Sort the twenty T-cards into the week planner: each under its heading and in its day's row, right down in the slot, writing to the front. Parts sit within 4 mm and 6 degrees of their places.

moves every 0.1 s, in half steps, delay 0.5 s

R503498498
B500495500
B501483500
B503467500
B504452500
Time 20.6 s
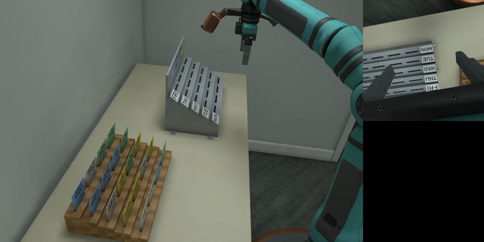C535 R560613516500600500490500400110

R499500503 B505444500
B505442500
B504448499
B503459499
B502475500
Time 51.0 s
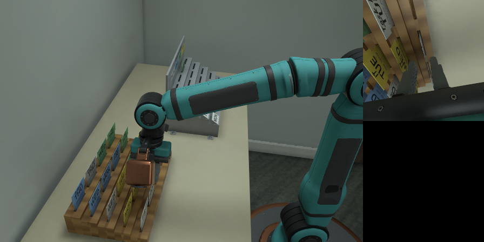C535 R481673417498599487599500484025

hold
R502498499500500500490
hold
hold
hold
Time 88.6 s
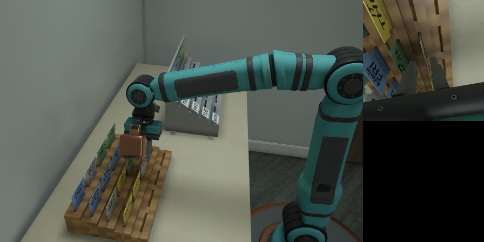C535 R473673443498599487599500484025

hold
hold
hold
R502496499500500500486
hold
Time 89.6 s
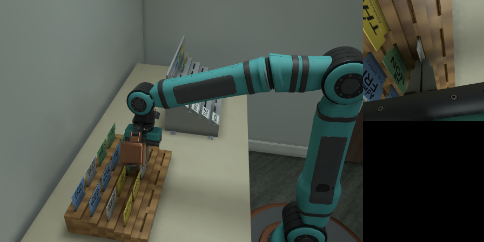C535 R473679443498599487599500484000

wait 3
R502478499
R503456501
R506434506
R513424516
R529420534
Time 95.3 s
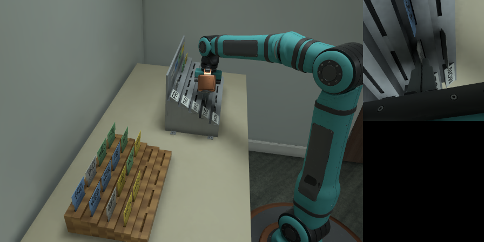C535 R532675540498599487599500484000

hold
R501496497
hold
hold
hold
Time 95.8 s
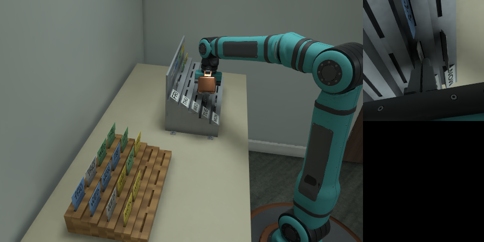C535 R532676540498599487599500484010

R502474499
R501450497
R494432483
R484428460
R469436434
R459444412
R448456391
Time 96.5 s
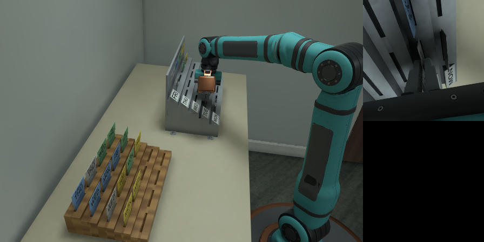C535 R532674540498599487599500484007

R442464378
R437474371
R435482368
R434490366
R434494366
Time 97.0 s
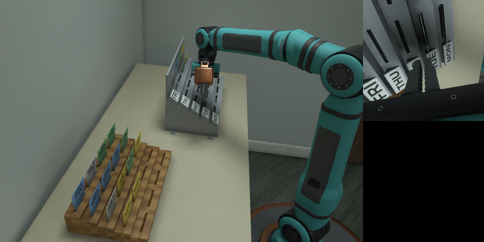C535 R526662529498599487599500484007

R434498366
R434502366
R433504365
R431506366
R431506366
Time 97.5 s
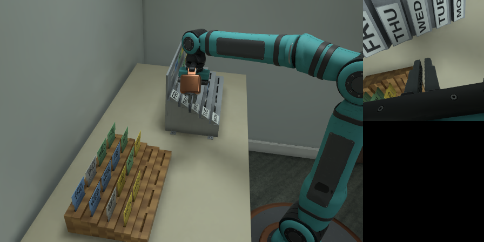C535 R514657506498599487599500484007

R432506367498500501518
R432508367
R432508367
R432512367
R432512367
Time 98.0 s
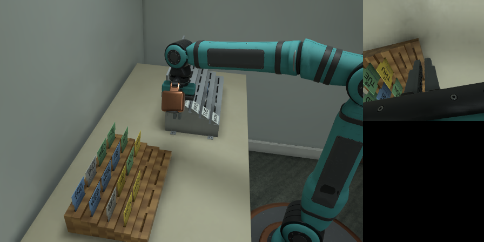C535 R499658476498599488599500484007

R434518369
R435522375
R442530385
R449534397
R459540419
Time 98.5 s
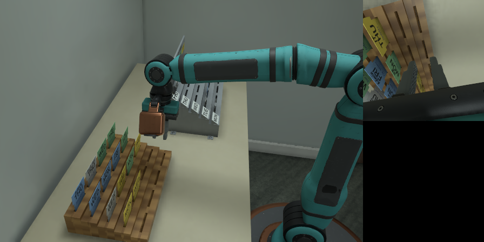C535 R486660452498599488599499484025

R470540439
R481530464
hold
hold
R502498499
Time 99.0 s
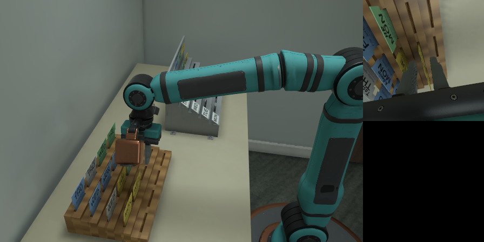C535 R473665427498599488599500484025

hold
hold
R501520502
R501540502
R501552502
R503546501
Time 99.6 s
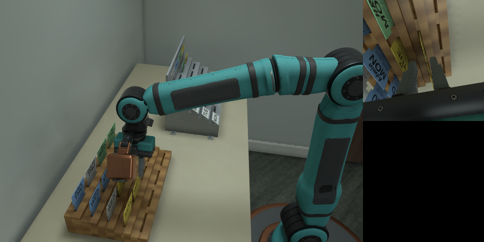C535 R469670419498599487599500484025

R503528501
hold
R500502500
R500498500500500500490
hold
hold
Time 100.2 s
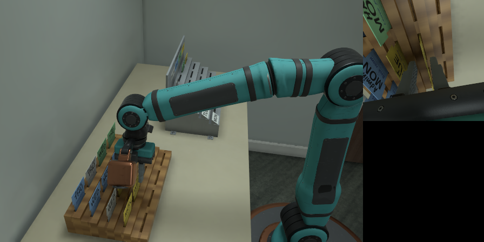C535 R469677419498599487599500484025

hold
R503498501501500502486
hold
hold
hold
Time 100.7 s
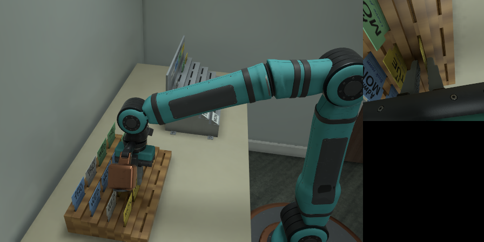C535 R469679419498599487599500484015

hold
hold
hold
R501498502
hold
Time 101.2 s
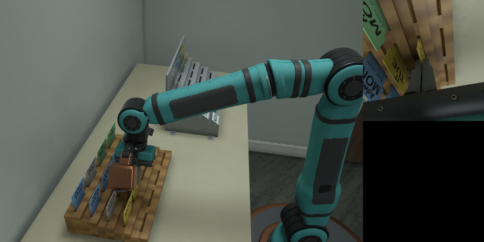C535 R469679419498599487599500484000

hold
R503478501
R503458501
R505434508
R510424520
R521422543
R531422566
R544426589
R548428607
R555436617
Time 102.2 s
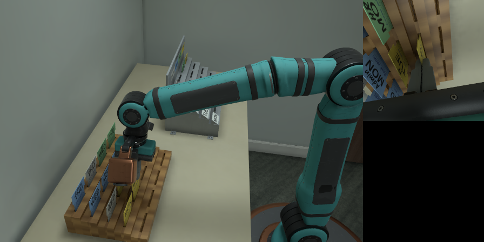C535 R469674420498599487599500484000

R558442625
R557448628
R558452629
R558458629
R556462630
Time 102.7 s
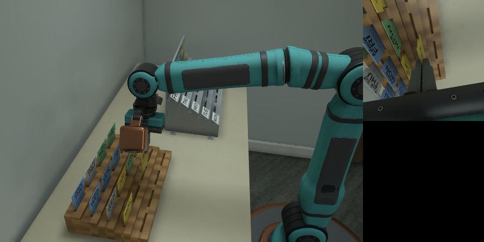C535 R476658436497599487599501484000

R556466630
R555470629
R553474628
R552478626
R549480626
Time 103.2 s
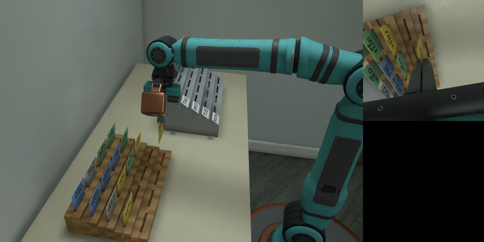C535 R487648459497599487599501484000

R548484624
R548488624501500497500
R546490625
R544492626
R543494627
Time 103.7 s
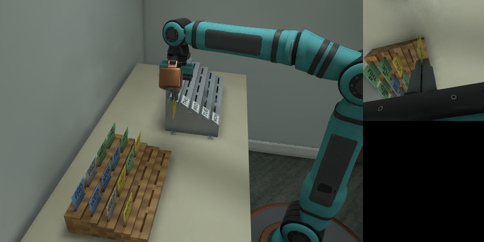C535 R499642488497599487599501484000

R542498626
R542500626
R543502627
R541504629
R540506631
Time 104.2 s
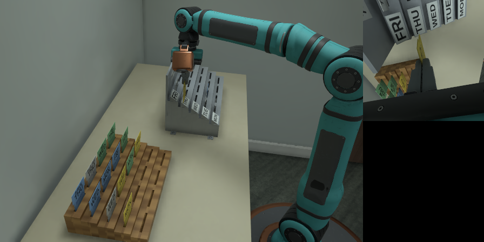C535 R508640514498599486599500484000

R539508632
R540508634
R540508634
R539510637
R539512637
